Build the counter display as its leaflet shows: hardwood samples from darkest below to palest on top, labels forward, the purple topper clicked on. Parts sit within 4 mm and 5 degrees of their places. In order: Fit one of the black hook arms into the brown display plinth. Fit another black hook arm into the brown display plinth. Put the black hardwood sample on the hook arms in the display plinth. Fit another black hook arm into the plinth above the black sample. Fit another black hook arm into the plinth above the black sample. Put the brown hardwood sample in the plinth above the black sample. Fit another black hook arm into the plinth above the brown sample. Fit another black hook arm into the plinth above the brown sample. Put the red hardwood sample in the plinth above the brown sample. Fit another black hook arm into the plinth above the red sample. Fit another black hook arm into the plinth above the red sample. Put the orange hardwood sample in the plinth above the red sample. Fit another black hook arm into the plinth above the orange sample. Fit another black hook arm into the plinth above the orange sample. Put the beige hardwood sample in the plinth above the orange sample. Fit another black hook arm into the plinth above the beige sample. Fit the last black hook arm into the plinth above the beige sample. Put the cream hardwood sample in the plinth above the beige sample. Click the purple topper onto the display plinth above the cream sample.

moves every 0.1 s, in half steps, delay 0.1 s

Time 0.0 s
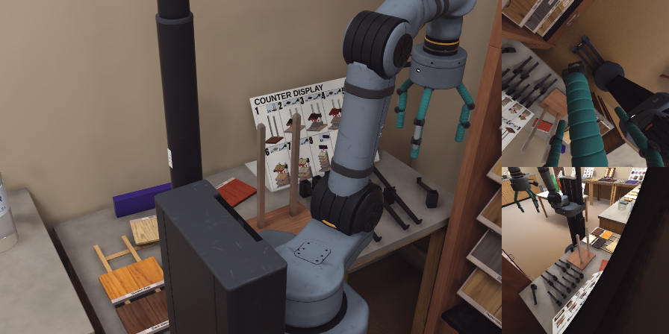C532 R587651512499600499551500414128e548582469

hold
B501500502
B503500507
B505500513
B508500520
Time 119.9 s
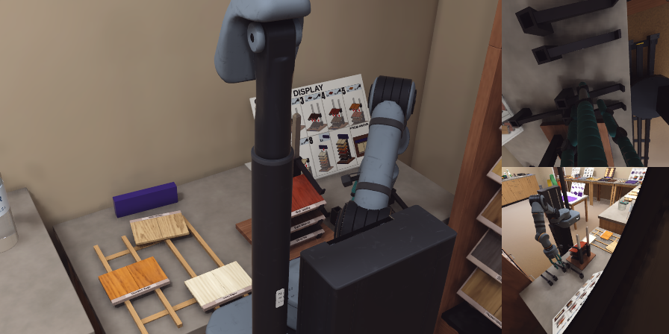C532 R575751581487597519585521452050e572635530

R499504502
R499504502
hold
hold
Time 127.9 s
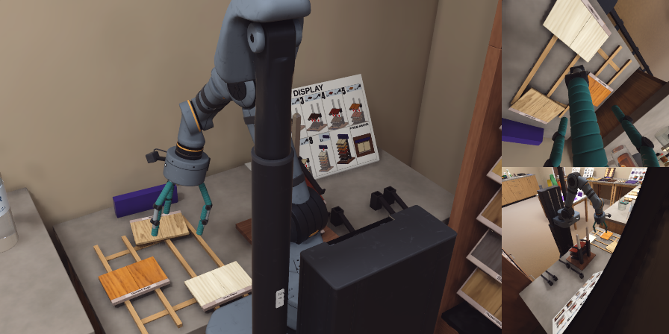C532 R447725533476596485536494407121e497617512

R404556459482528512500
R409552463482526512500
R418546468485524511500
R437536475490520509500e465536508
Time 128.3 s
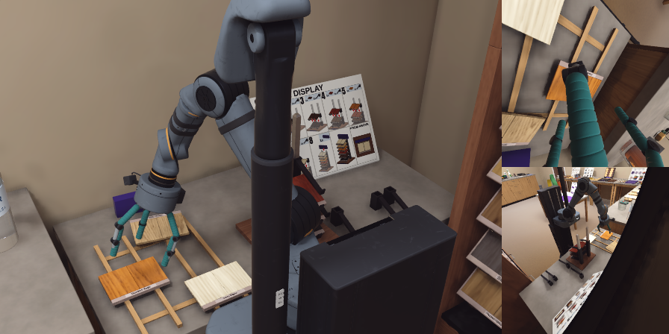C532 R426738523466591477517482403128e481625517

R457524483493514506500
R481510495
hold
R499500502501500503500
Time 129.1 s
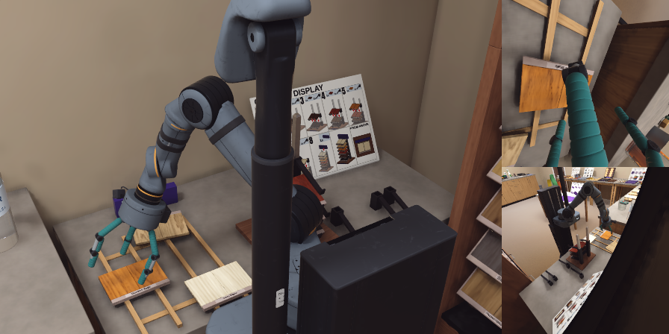C532 R416743519460588476507477403128e475630517

R502516501
R502532501
R500538500500502500500
R501532498
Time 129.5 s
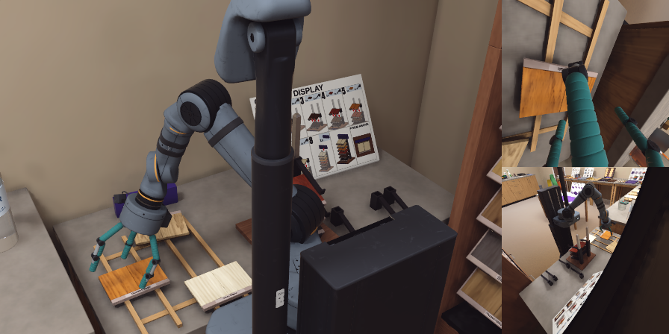C532 R416748519460588476507476403128e474633519

R500520500
R499510502
R500506500
hold
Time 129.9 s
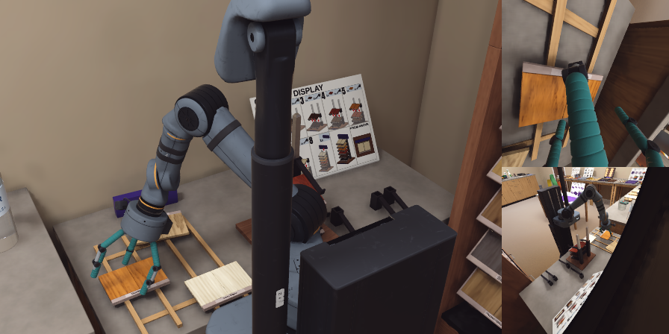C532 R416752519459588476506477403128e472636520

R501502498
R501502498500500500493
hold
R500500500
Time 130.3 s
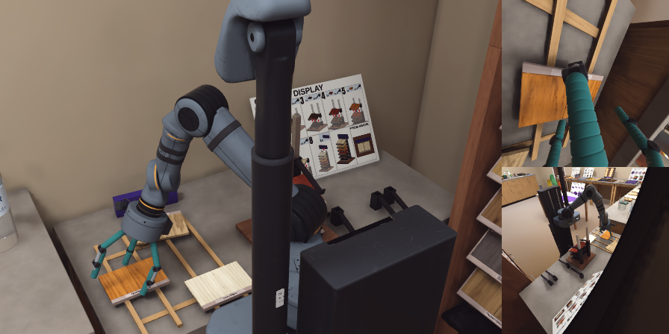C532 R416752519459588476506477403128e472636520

R500500500498500499504
hold
hold
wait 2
R500476500500500500500
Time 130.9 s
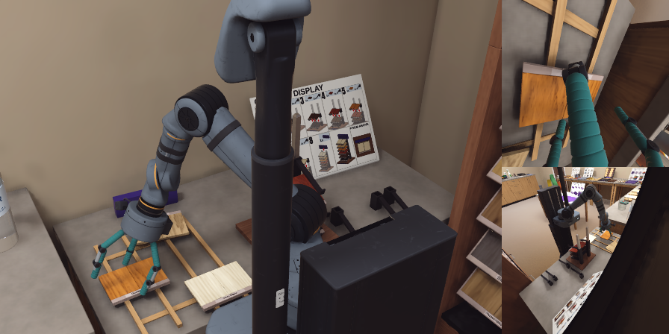C532 R417752519460588476506477403127e472636520

R507448498
R532430495504500501500
R558422495506500502500
R580418499507498505500
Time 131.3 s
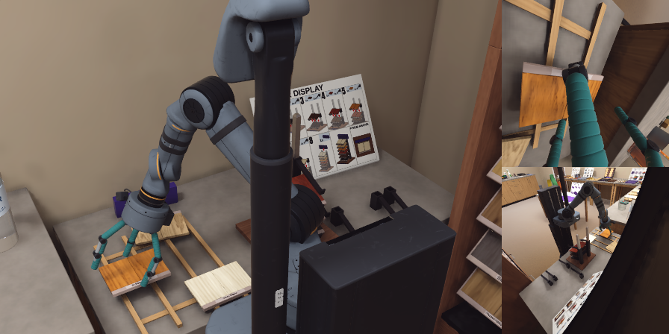C532 R419743518459588477506478403127e478628517

R595418504507498505500
R603426510506500502500
R608434516506500502500
R610440525507498503500
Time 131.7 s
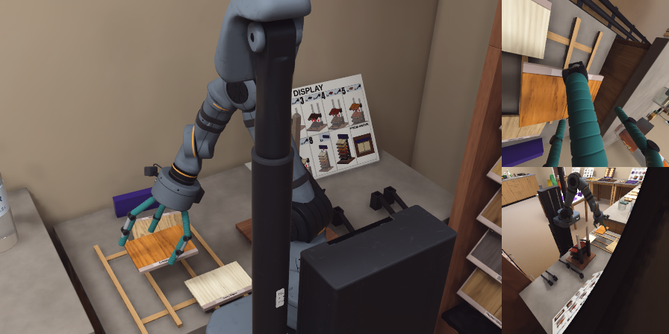C532 R439725520455588483507484401127e501615508

R614446533507498503500
R614454538507498503500
R615458542507500503500
R616460543507500503500
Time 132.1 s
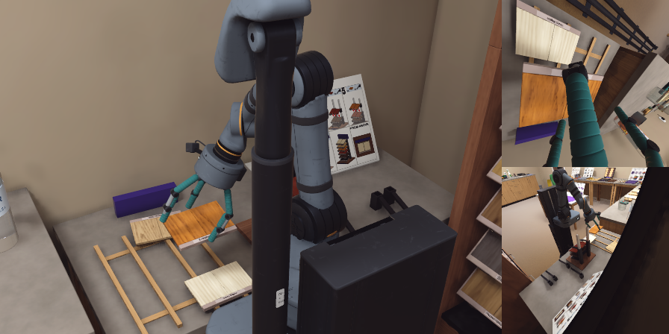C532 R463713527452587488508491401127e524610499

R616460545507498503500e573500477
R616462549507500503500
R615464551507500505500
R613472557509500505500
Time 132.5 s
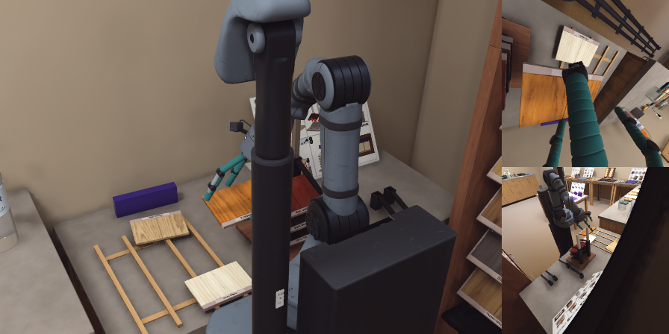C532 R487704537449586493508497400127e540610493

R610480564509500504500
R602490569509500504500
R588500571509500504500
R564508561507500503500
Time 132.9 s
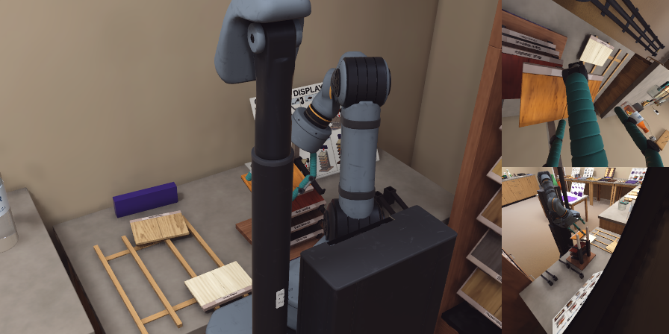C532 R510699550445584498509504400127e550611498

R541510544
R518506524504502500500
hold
hold
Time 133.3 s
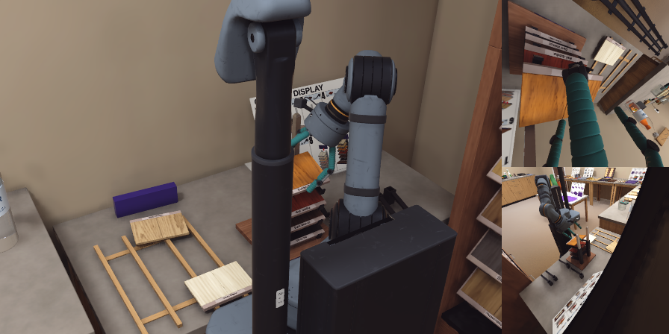C532 R520701560444583501509507401127e555614506

hold
R497506503
R493512506
R493518506
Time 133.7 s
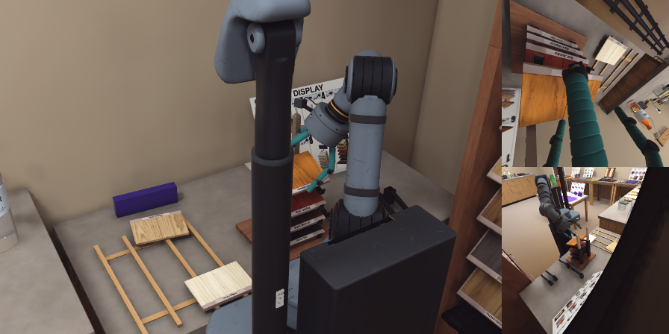C532 R520701560444583502508508401127e555614506

R495522507
R499520504501500498500
R500516500
R500510500
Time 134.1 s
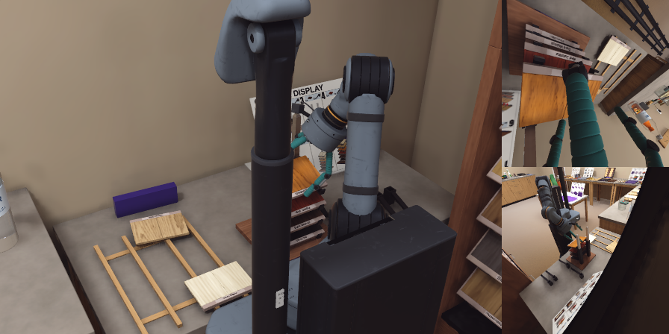C532 R519706562444583502508508401127e554615509

R500506500
hold
hold
hold
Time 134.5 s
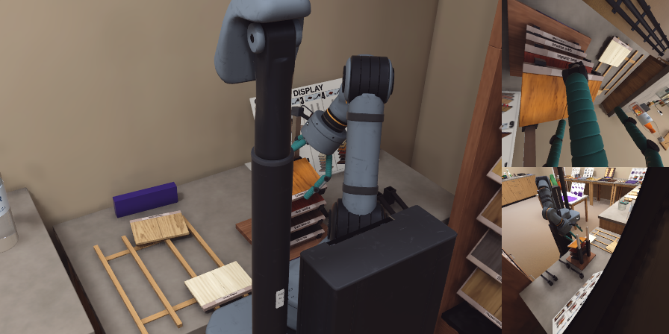C532 R519707562444583502508508401127e554615510

R500500500498500499515
hold
R500498500
R501494498
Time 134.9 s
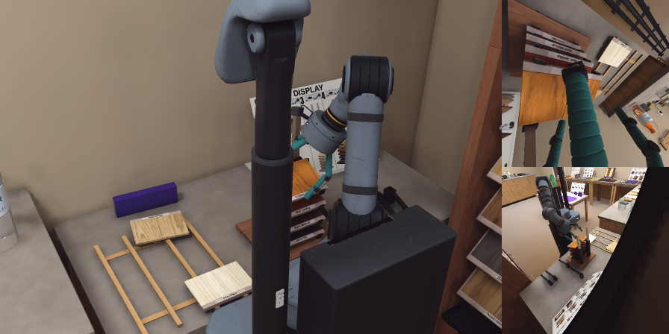C532 R519707562445583502508507401128e554615510

R505482493
R506472490
R506468490
R504472491
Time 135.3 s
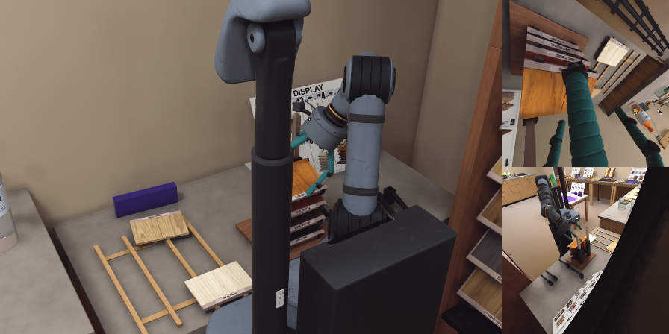C532 R520703560445583502508508401128e554614507

hold
R500496500
R500500500
hold
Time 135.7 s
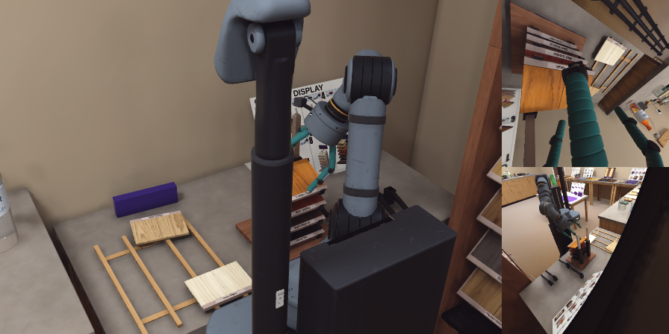C532 R520700559445583502508508401128e554613505

hold
hold
R523504496501494496460
R550508493503488493460
R577514495507482488460
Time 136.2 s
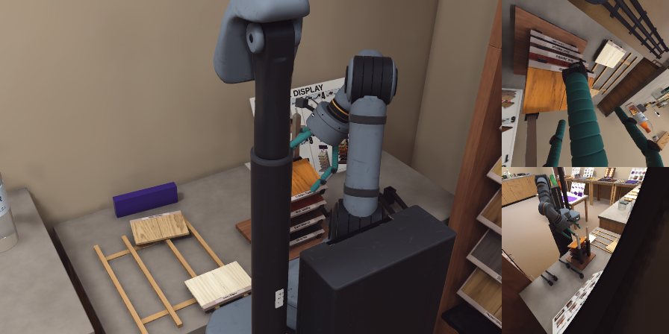C532 R524701559446584501512508401125e555613505

R598520501510476485460
R611526513512472481460
R618528522512470479460
R619530531514470480460
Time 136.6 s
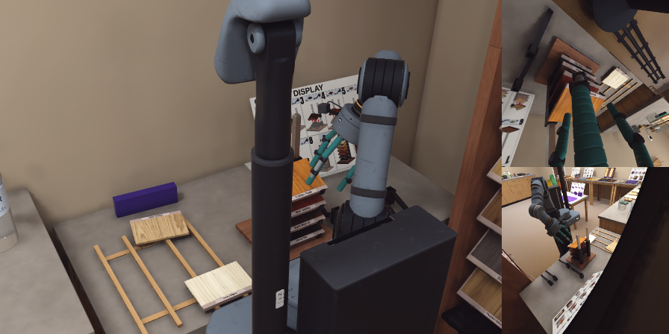C532 R545705560457590498531513406092e561616508

R617530537516470481462
R615534542516470481500e544534530
R610538547519470479500e544538530
R605548551519470479500e542540531
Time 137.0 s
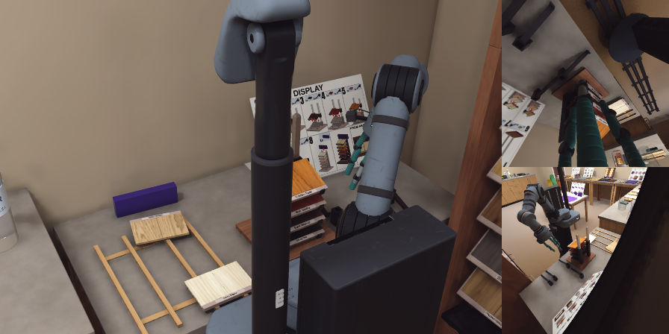C532 R570712569469595500554518418056e571622515

R596558556521470480500
R585570558522468483500
R576578559524468483500
R559580557524470483500
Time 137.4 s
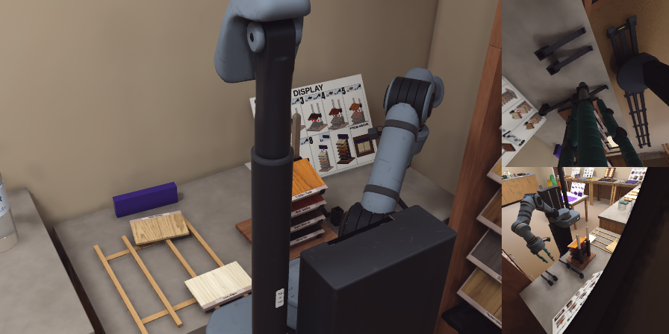C532 R588724579479597507572520434050e580633523

R544576553520474486500
R526560542517482489500
R516544530514488492500
R507522516
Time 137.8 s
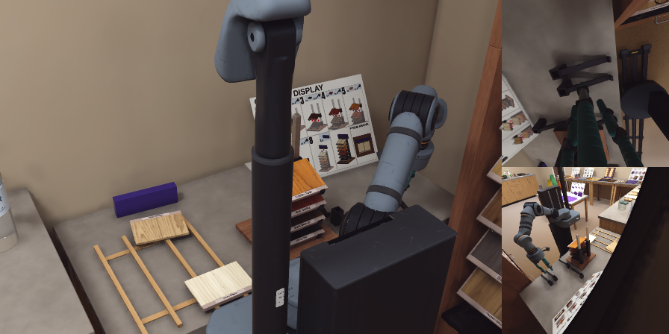C532 R598740590485597516585521452050e585643529

hold
hold
hold
R494522504
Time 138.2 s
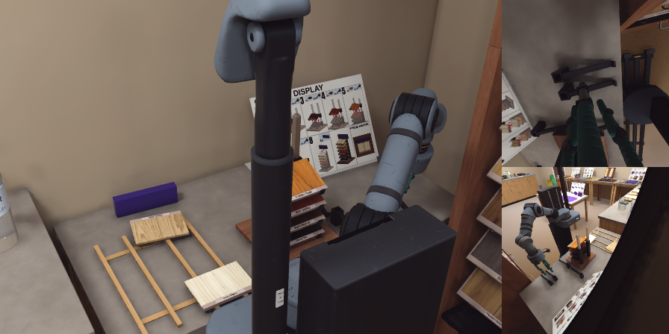C532 R599743592486597519587522455050e585645530

R489544511
R489552513
R493544512
R498528506
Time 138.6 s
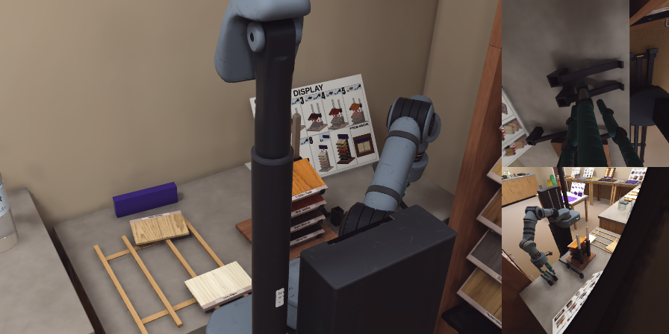C532 R597751594486597519587522455050e585649533

R499512502503500499464
R500504500
R498502499
hold
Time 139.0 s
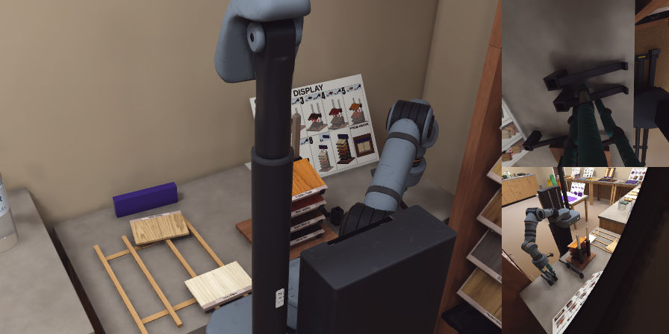C532 R597754594486597520587522455038e585651534

hold
hold
hold
R500476500
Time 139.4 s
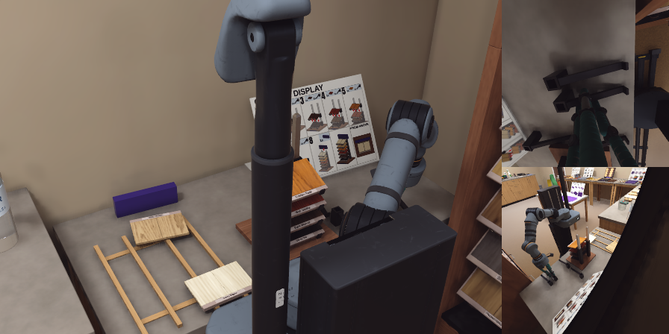C532 R597754594486597520587522455022e585651534

R500448500
R493422497
R482406495
R461398491
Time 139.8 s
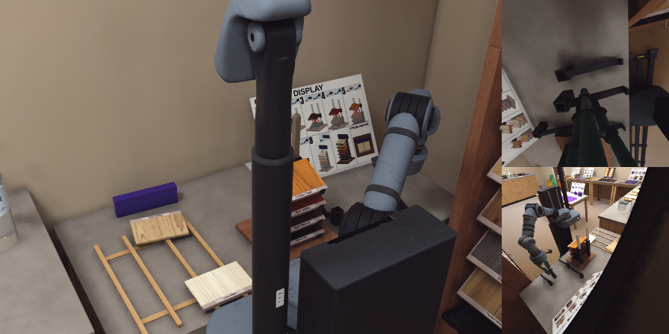C532 R596742594487597521587522455022e584645531

R440396488497500501500e459440467
R429396485
R427396483
R427396483
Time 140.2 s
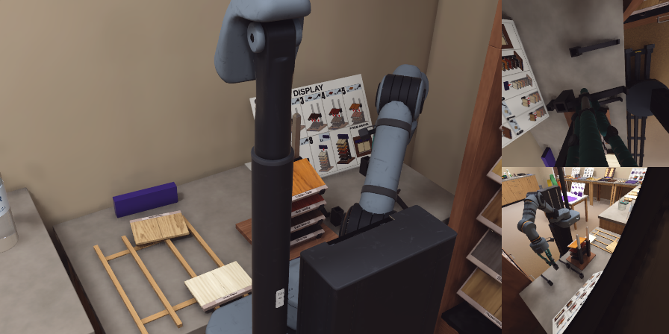C532 R584719591487597521587521455022e575631524

R426396482
R425396484
R427396485
R427396485
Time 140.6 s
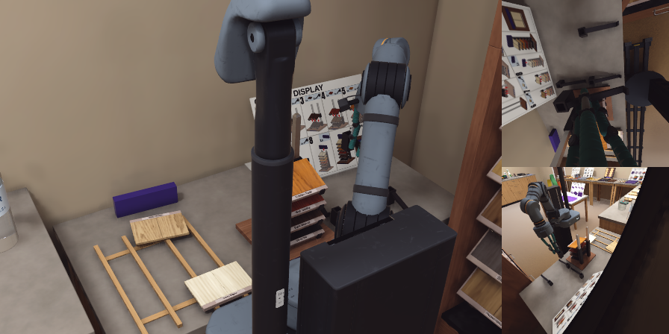C532 R568696587487597521587521455022e564621515

R427398485
R423400483
R419404482497500501500
R415418482
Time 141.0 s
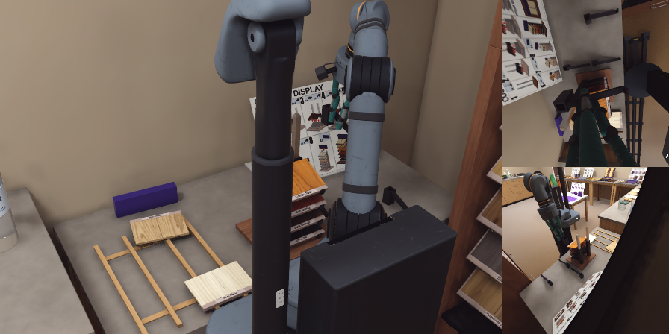C532 R552673583487597520587521455022e555616511

R415436482
R427462485
R447484488
R471496493
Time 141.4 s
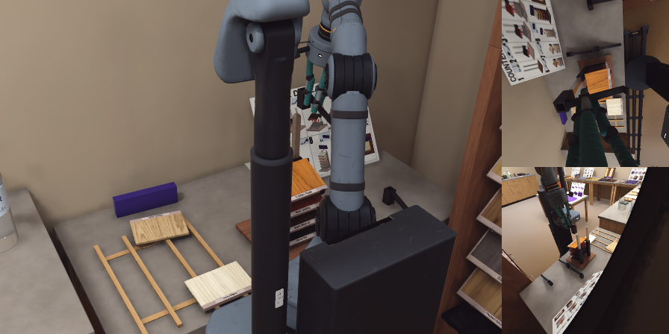C532 R536662579487597520586521454022e546614511

hold
hold
hold
R496514505502502501500
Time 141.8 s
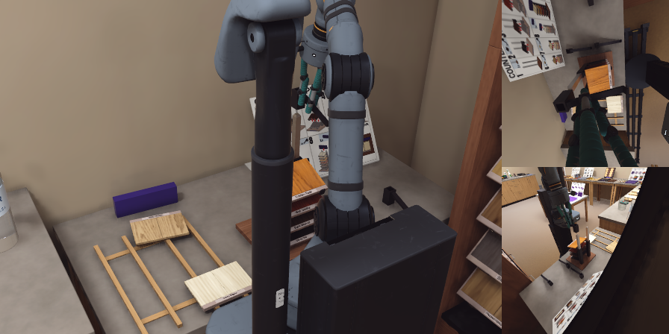C532 R534662579486597519586521454022e544613510

R495528507504504500500e508498486
R498532506
R500530500
R500530500
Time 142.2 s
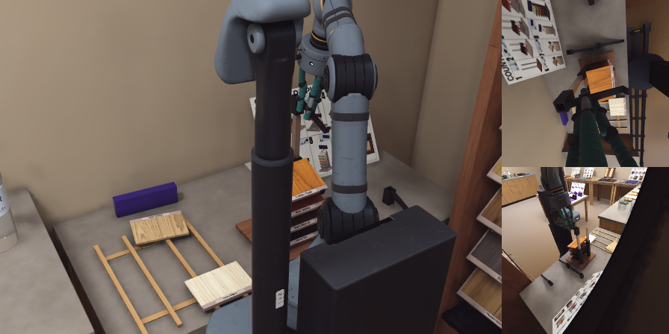C532 R533667580487597521586522453022e545613508

R500532500
R500546500
R500564500
R500580500
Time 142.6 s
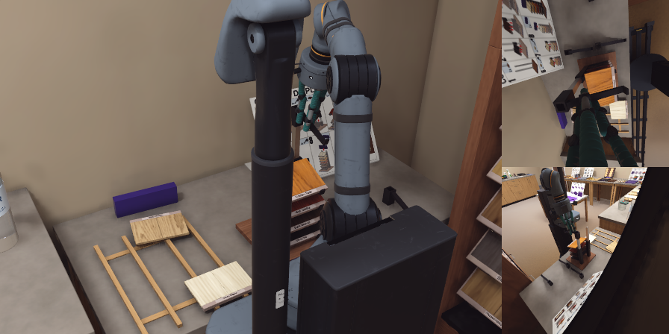C532 R533677580487597521586522453022e546613506

R500590500
R500578500
R498558499
R498538499
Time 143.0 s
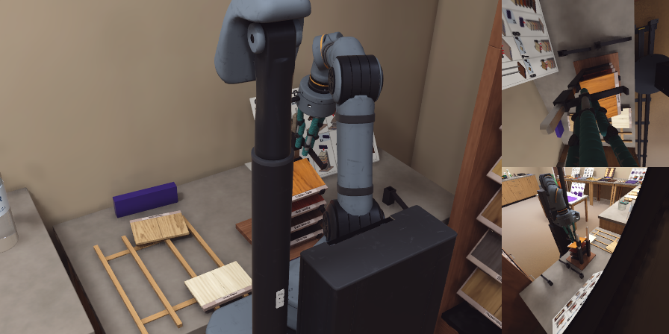C532 R533695580487597521586522453022e547613505

R500526500
R500516500
R500508500
R500504500
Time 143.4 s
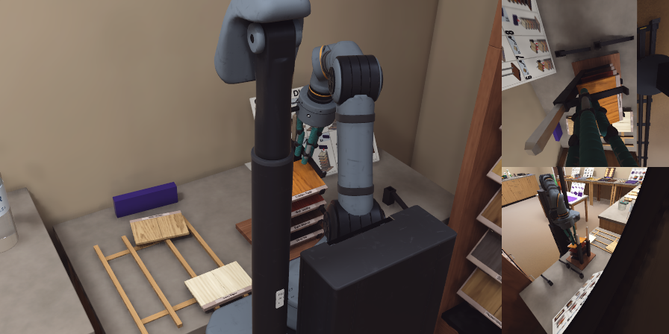C532 R533700580487597521586522453022e547613506

hold
hold
R500500500498500499522
R500498500
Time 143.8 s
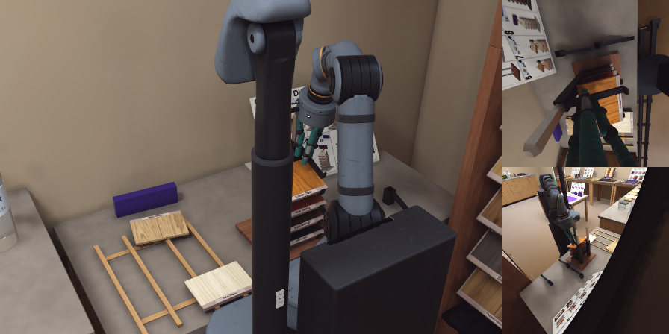C532 R533700580487597522586522453022e547614506

R501496498
R501494498
R502484494
R502474494
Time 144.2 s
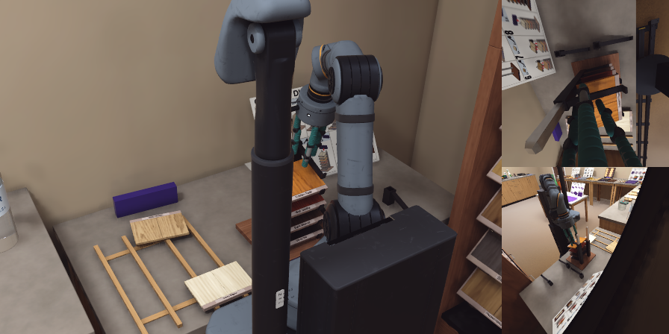C532 R533699579487597521586521453044e547613506

R505470493
R503474493
R501486496
R500496500
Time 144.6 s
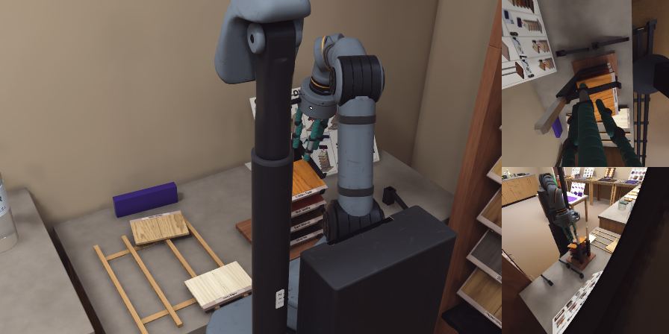C532 R534693578487597521586521453044e548613504

hold
hold
R521490495500500500506
R545482489
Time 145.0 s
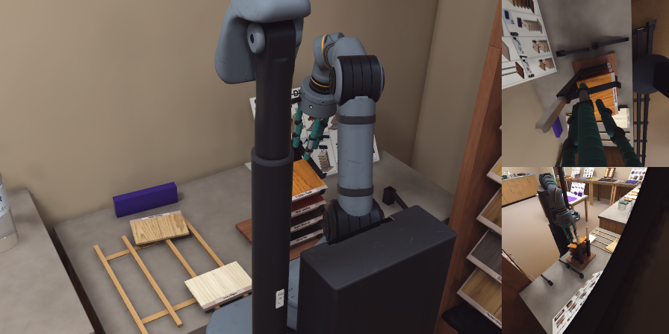C532 R534693578487597521586521453044e547613504

R575486488
R597498493
R608522503
R606546515
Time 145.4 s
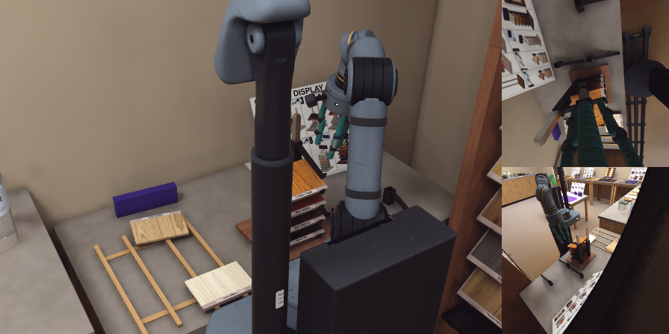C532 R552691576487597521586522453050e554613502

R598564525500498500500
R591572531500498500500e557536546
R587578531
R586582533
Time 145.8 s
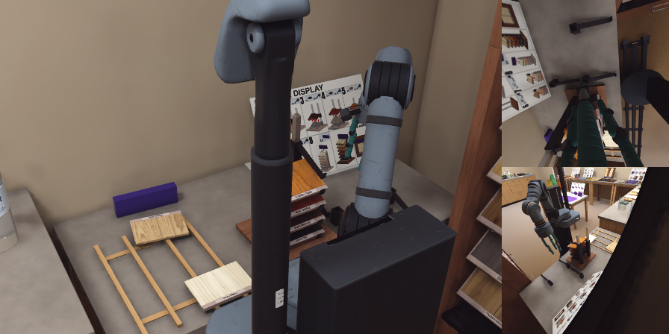C532 R573705582486597520586522454050e565619511

R582582536
R580582537
R582582536
R582580536501500498500
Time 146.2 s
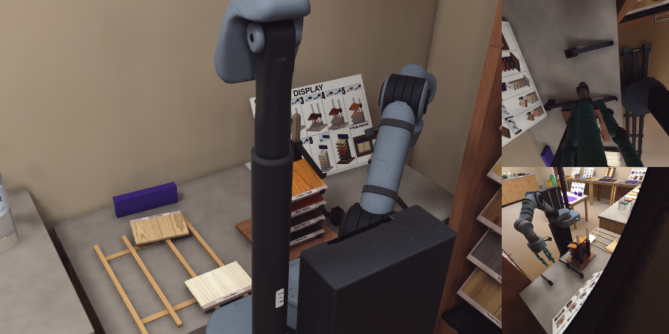C532 R590723589485597519586522454050e577631522

R577578534
R567570532
R555554525
R538536519
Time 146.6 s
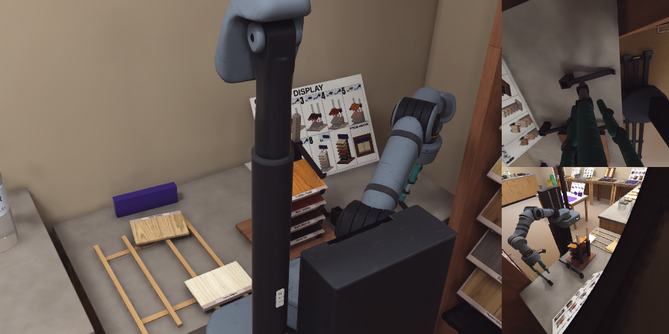C532 R606739596485597519586522454050e587649532

R517518511
R504504506
hold
hold
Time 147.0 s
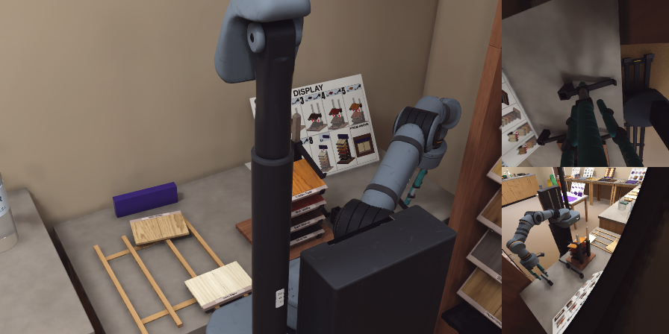C532 R610743598486597519586522454050e590656535

hold
hold
R495522507500498500500
R492546510
R490554513
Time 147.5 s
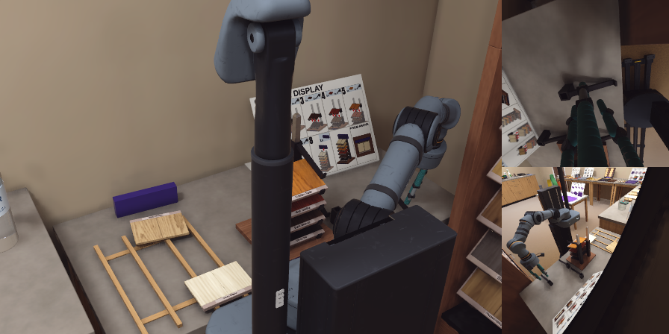C532 R609744598486597520587522455050e590657535

R493546512
R497526507
R499510502503500499464
R500504500
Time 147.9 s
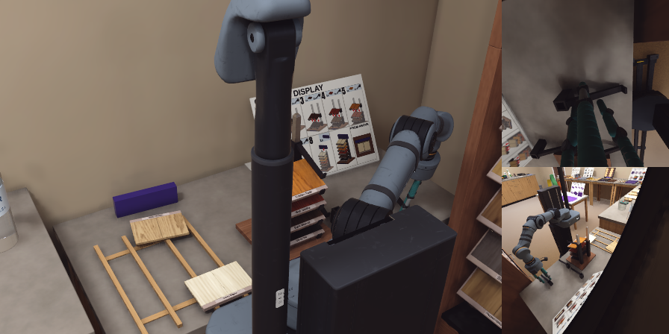C532 R608754601486597519587522455050e590663538

R500504500500500500500
hold
hold
hold
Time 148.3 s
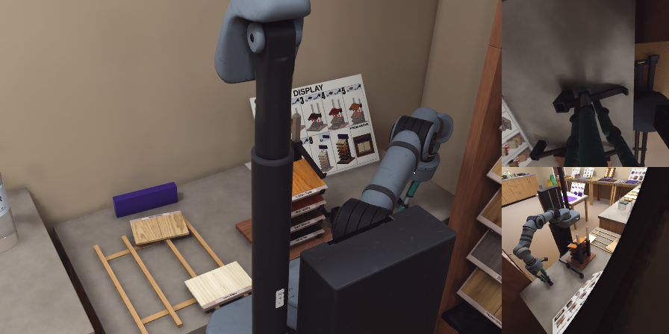C532 R608755601486597520587522455027e590663538

hold
R500474500
R498446499
R487422495
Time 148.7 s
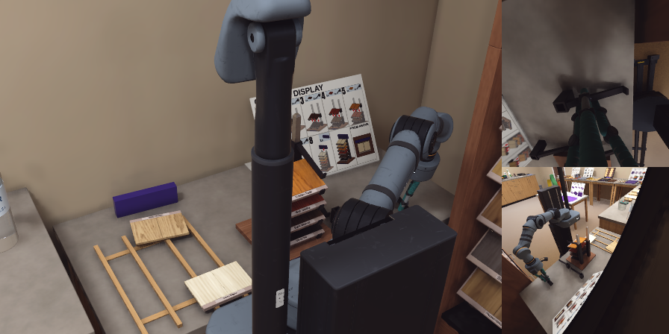C532 R608753601486597520587522455022e589662538

R475410488e483436476
R450406474
R428408464
R415410459
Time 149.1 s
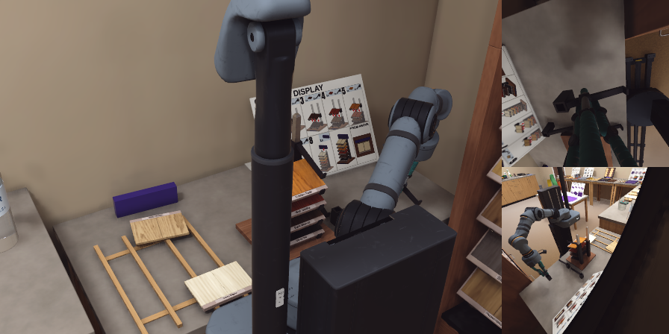C532 R602734598487597520587521455022e585647532

R411412457
R412414455
R412414455
R411414457
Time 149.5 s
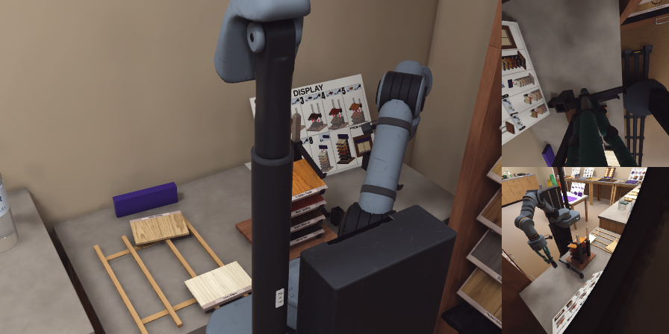C532 R584715589487597521587521455022e573627520

R411414459
R413414458
R413412458497500501500
R413412460e461476451
